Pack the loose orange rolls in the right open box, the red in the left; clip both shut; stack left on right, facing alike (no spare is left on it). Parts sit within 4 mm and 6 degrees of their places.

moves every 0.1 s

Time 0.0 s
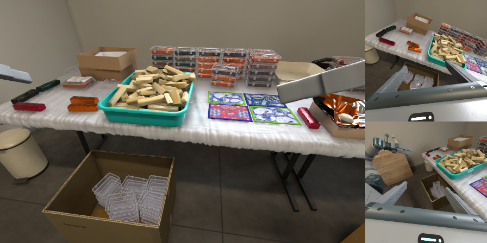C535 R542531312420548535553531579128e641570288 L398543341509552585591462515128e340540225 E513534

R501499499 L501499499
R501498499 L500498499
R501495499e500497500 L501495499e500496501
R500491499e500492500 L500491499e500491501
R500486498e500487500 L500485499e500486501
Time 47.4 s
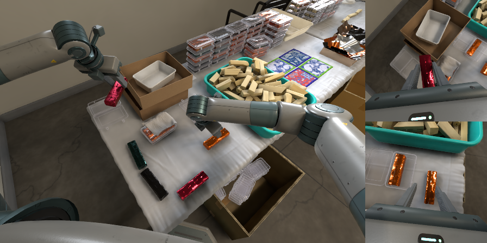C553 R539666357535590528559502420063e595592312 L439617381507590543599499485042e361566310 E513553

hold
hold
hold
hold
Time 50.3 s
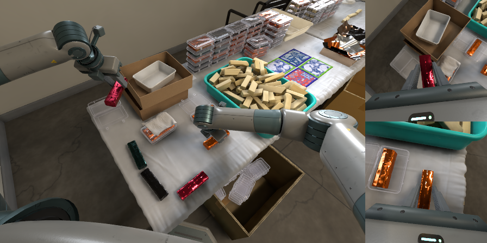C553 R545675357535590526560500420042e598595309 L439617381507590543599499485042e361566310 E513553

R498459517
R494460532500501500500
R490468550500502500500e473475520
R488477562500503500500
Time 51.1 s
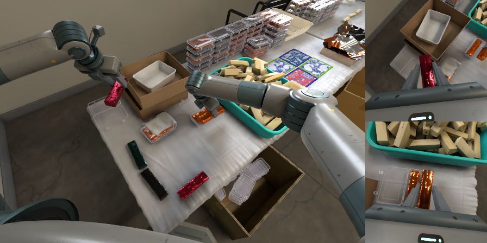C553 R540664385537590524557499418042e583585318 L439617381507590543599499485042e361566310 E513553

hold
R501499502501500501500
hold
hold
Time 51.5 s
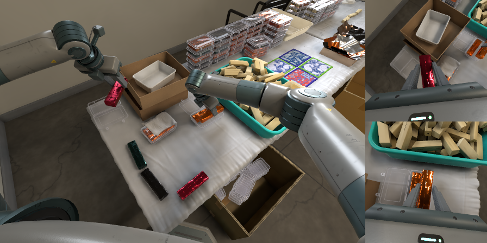C553 R540664387536590525557500418042e581585319 L439617381507590543599499485042e361566310 E513553

R501506499
R501512498
R502517498
R501517498
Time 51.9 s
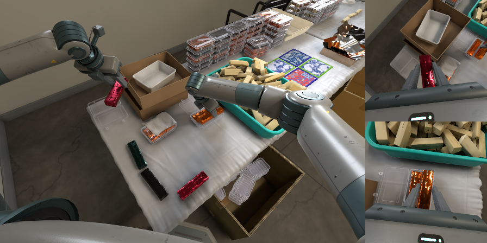C553 R540668386536590525557500418042e581586318 L439617381507590543599499485042e361566310 E513553

R501516499
R500515499
R502510497
R504505494
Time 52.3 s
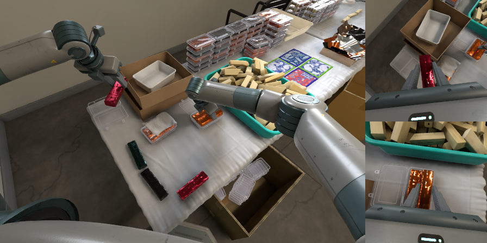C553 R540672386536590525557500418042e580589317 L439617381507590543599499485042e361566310 E513553

R506501491
R507499489
R508499489
R507499490
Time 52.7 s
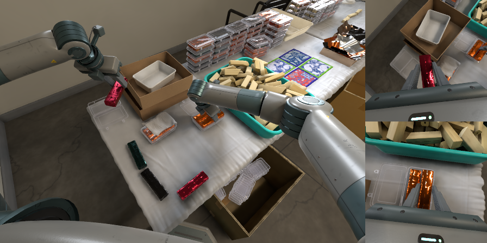C553 R542673384536590525557501418042e583590317 L439617381507590543599499485042e361566310 E513553

hold
hold
R501499498
R500499499500500500511
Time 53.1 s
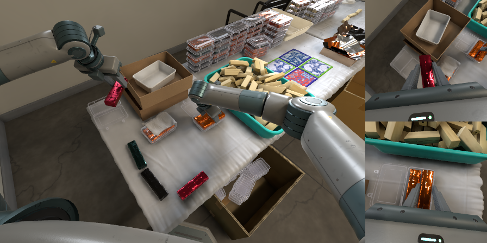C553 R543673383536590525557500418042e585590316 L439617381507590543599499485042e361566310 E513553

hold
hold
hold
R501499499
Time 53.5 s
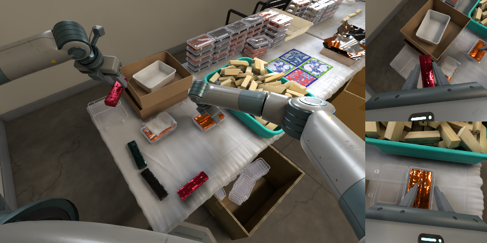C553 R542673383536590525557500418053e584590316 L439617381507590543599499485042e361566310 E513553

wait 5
R502499498
hold
hold
hold
R500498499
hold
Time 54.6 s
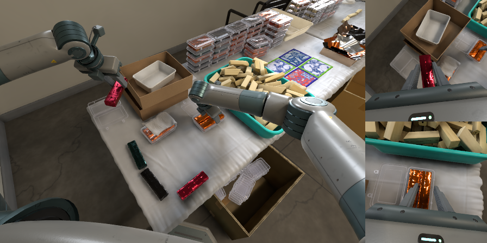C553 R543673382536590525557500418053e585590316 L439617381507590543599499485042e361566310 E513553

R501495499500500500510 L500500499500501500500
R506479496500498500500 L495505503500504500500
R513459493500496499536 L489514509500508499500
R525443487501492499500 L479527518499515498500
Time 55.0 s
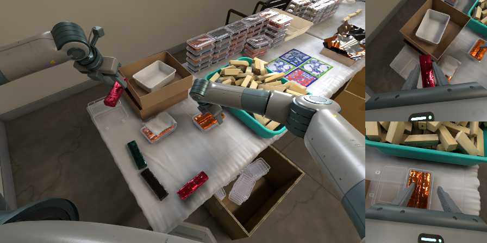C553 R544668382536590526558500419091e588587316 L437619382509590543598499482042e360566309 E513553

R537437481501489498518 L470538525499521496500
R547436477502487498500e564459488 L463546530499526496500
R552437474502486497500 L460549533499528496500
R557442471502486497500 L458551534499528496500
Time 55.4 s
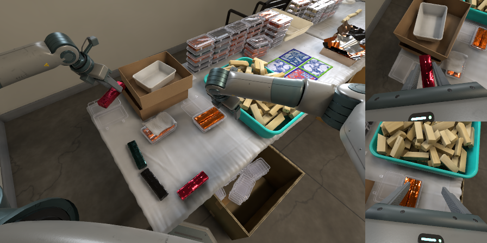C553 R556649376534588532568501427109e607575313 L428632391522590537591495458042e356568303 E513553

R561447469502485497500 L458552534499528496500
R565453467502485497500 L458552533499528496500
R567458465503485497500 L459552532499528496500
R568463464503485497500e569472443 L461550530499526497500
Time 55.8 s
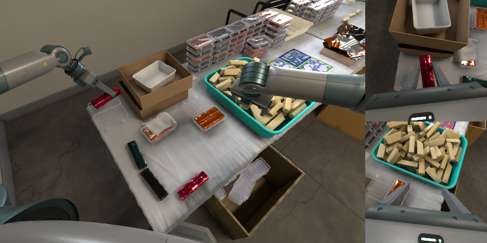C553 R575634367531586540579500439109e629565301 L415648402536590525574489433042e359574306 E513553

R569469464503486498500e567475435 L465548526499524498500
R570472463503486498500e564478427 L474541519499519498500
R571475462503486498500e562479418 L483533512499513499500
R572476461503486498500 L491521506
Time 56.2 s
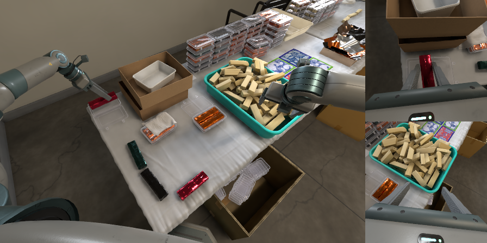C553 R596625356526584548588500452109e650557279 L405662409544589515557486419042e370582316 E513553

R572477461503486498500
R572477461503486499500
R569477462503486499500
R553483471503489499500e521492423
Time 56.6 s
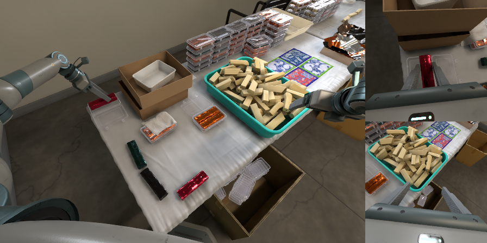C553 R617617345519582554594500466109e664553249 L404664410544589514555486418042e372583318 E513553

R532489482
hold
hold
hold
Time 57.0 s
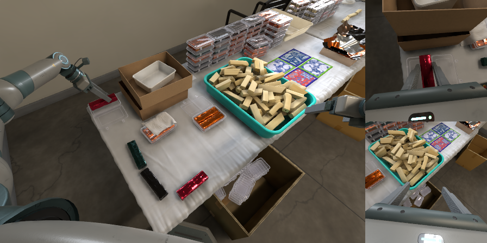C553 R625615341517581556596500471109e667552237 L404665411543589514555486418042e373584319 E513553

hold
R500499498
hold
L501498498
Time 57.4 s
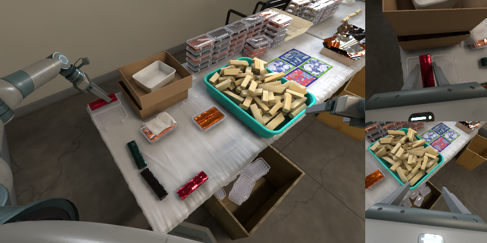C553 R625615341517581556596500471109e667552237 L404665410543589514555486418042e373584318 E513553

R499500499
L501498499
hold
hold
hold
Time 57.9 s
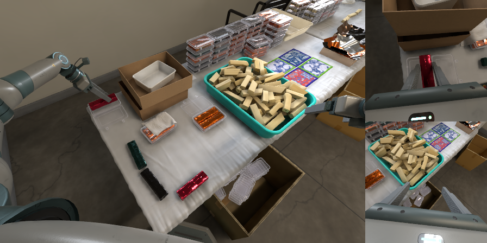C553 R625615341517581556596500471109e667552237 L404665410543589514555486418042e372584318 E513553

L500505499501501500500
L499512499
L499517499
L499517499500501500500
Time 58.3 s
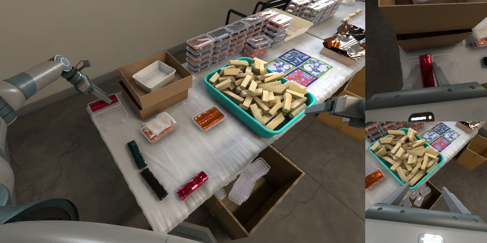C553 R625615341517581556596500471109e667552237 L404669411544589514554486417042e373585318 E513553

L500516499
L500515498
L501511498
L500506499500500500510
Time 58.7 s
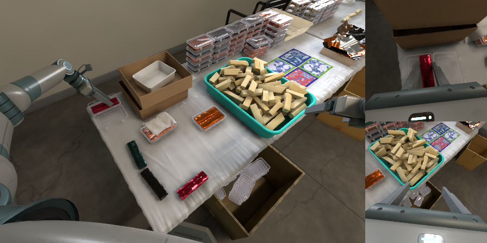C553 R625615341517581556596500471109e667552237 L404673410544589513554486417042e376588319 E513553

hold
L500499499
hold
hold
hold
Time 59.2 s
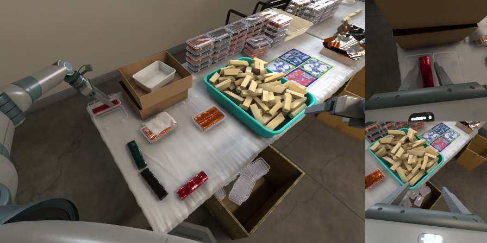C553 R625615341517581556596500471109e667552237 L404674410544589513554486417052e376588320 E513553

L508486491500499501500
L518475480500498502506
L532473465
L543479453501499503505
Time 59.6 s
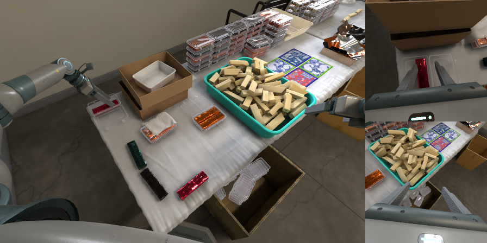C553 R625615341517581556596500471109e667552236 L408669406542590514555487418058e370585315 E513553

L551486445500499502500
L555490442500499502500
L556493441500499502500
L557494440500499502500
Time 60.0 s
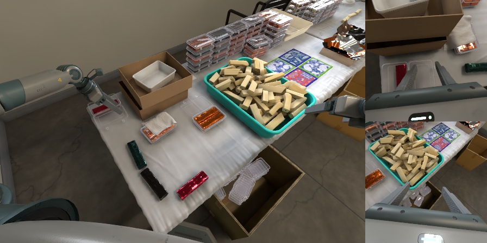C553 R625615341517581556596500471109e667552237 L423665390539591515557490418062e361580306 E513553

L557495439500500502500e492494491
L557495440500500502500
L556496440500499503500
L556497441
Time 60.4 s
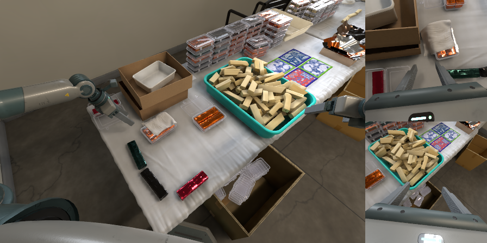C553 R625615341517581556596500471109e667552237 L440664372535592516558492419062e358579303 E513553

L556498441500499503500
L556499441
L556499441500499503500
L556499441e525526518
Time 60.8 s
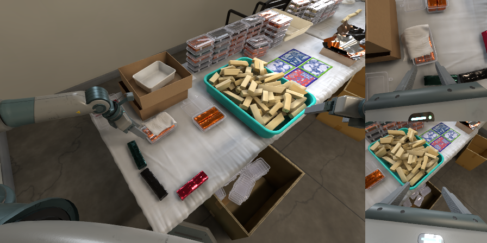C553 R625616341517581556596500471109e667552237 L458664354532593517559494419062e361584305 E513553

L556499441499499503500e531532521
L555499441499499503500e538536523
L555500441500499503500e545542523
L555500441500499503500e553545524
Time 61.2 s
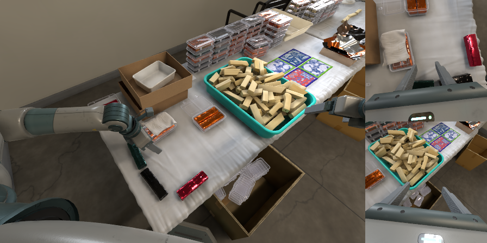C553 R625615341517581556596500471109e667552237 L475664336529594516560496420062e372595312 E513553

L555499442500498503500
L555499441500498503500
L555499441500499503500
L555501441500499503500
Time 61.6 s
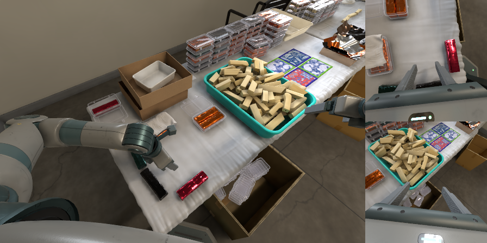C553 R625615341517581556596500471109e667552237 L492664318525595517561498421062e391610318 E513553

L555504442500499503500
L551506445500499503500e586540505
L537505460e564524504
L521503477e538510504
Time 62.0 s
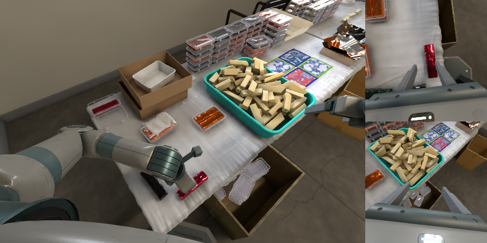C553 R625615341517581556596500471109e666552237 L507666301522596517562500422062e417624320 E513553

hold
hold
hold
L499499499500500500500
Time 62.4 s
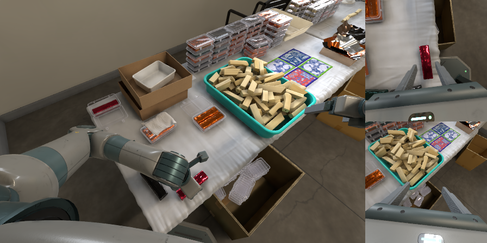C553 R625615341517581556596500471109e667552237 L510666299521596517562500422062e421625320 E513553

hold
hold
L506513505500500500497
L511526509
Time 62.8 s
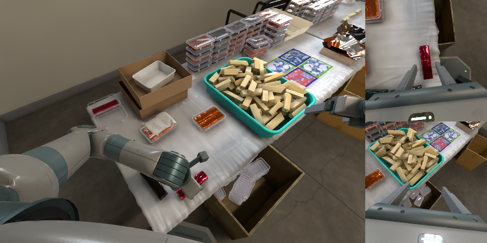C553 R625615341517581556596500471109e667552237 L510667299521596517562500422062e421625320 E513553

L512533510
L508530507500500499497
L504520504500500499500
hold
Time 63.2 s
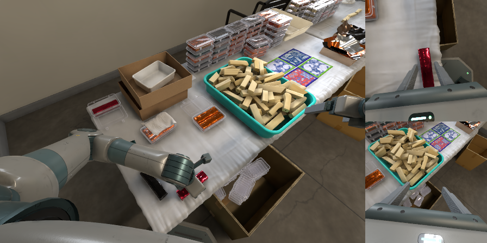C553 R625615341517581556596500471109e666552237 L513676302521596517562500422056e420627318 E513553

hold
L499501499500500500497
hold
L499499499500500500497
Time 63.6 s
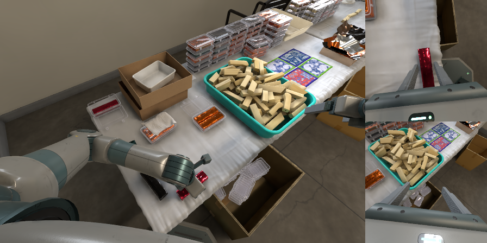C553 R625615341517581556596500471109e667552237 L513678302521596517562500422053e420627318 E513553

hold
L499499499500500500497
hold
L499499500500500500497
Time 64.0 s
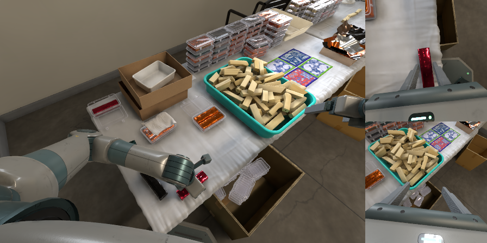C553 R625615341517581556596500471109e667552237 L513677302521596517562500422047e420627318 E513553

hold
L499499500500500499497
hold
L499499499500500500497
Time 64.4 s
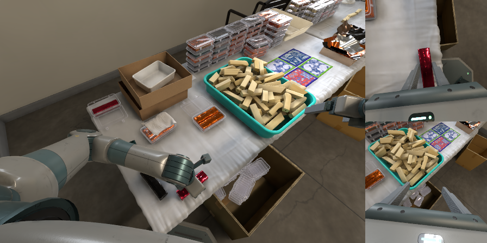C553 R625615341517581556596500471109e667552237 L513677302522596517562500422042e420627318 E513553

hold
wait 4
L499500500
L498501500
hold
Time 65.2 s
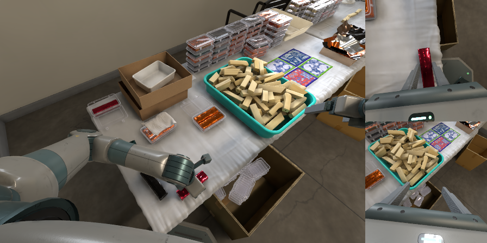C553 R625615341517581556596500471109e667552237 L513677302521596517562500422042e420627318 E513553

hold
hold
L497485500
L495469503
L486456512501501499500e492477520
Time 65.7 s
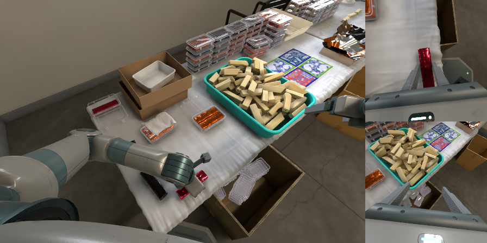C553 R625615341517581556596500471109e667552237 L513674302521596517562500422042e420626319 E513553

L474454524
L459460536
L449466545500501500500
L443470550500501500500
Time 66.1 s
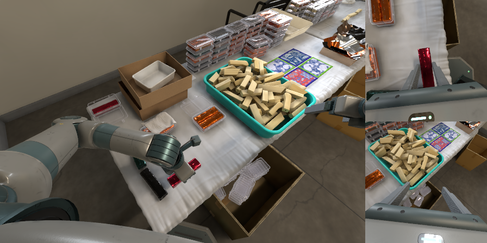C553 R625615341517581556596500471109e666552237 L503662312522596517561500421042e409615324 E513553

L440472551
L438473549500501500500e423443490
L434475545500501500500e424442481
L429479536500501500500e423443470
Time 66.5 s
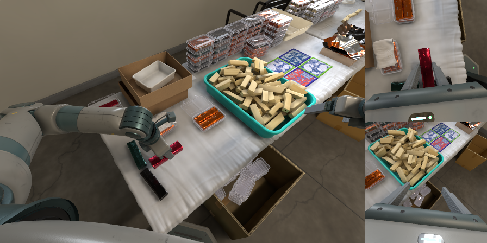C553 R625615341517581556596500471109e667552237 L485654327522596517560500420042e386598322 E513553

L424483527500501500500
L421488521501501500500
L421493520501501500500
L428496531501501500500
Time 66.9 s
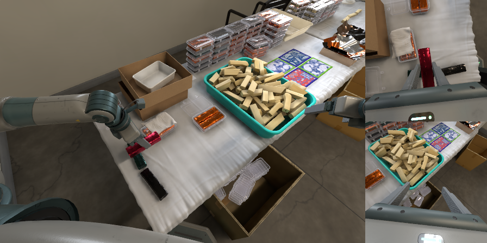C553 R625616341517581556596500471109e667552237 L462650335523596516559500420042e363582309 E513553

L436498545500501500500
L446499559500501500500
L453499567
L457500571501501500500
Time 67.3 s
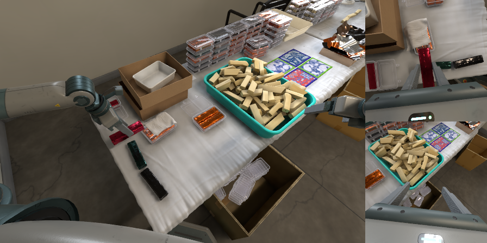C553 R625616341517581556596500471109e667552237 L444650351523596515558499419042e355573300 E513553

L459501573
L458503572501501501500e509500515
L457506569501501501500
L456508564501501501500
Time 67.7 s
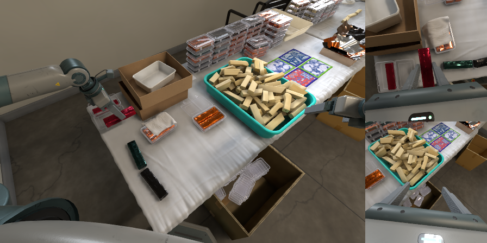C553 R625615341517581556596500471109e667552237 L431651374523596515557499418042e356573303 E513553

L457511558
L458512553501501500500
L457514549
L457515547
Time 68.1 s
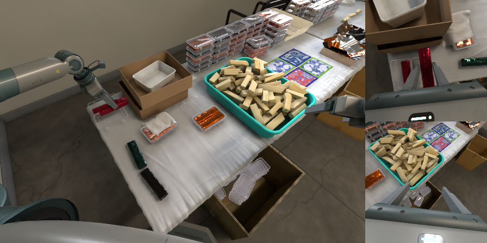C553 R625615341517581556596500471109e667552237 L418655391524596515556499417042e360575308 E513553

L456516545501501501500
L455517544
L454518543
L454519542
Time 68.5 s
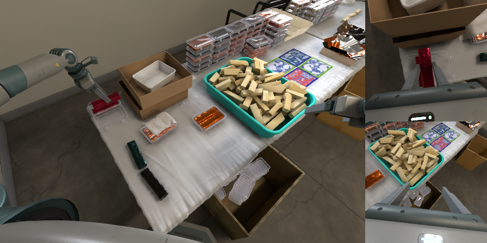C553 R625615341517581556596500471109e667552237 L404660406524596515555500417042e367578314 E513553

L457519540500501501500
L469514529
L482508516
hold
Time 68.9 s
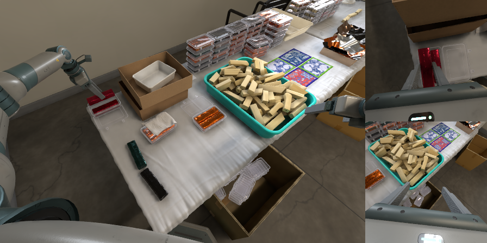C553 R625615341517581556596500471109e667552236 L393665416524596515555499416042e376581323 E513553

hold
hold
hold
L501507499501499500500
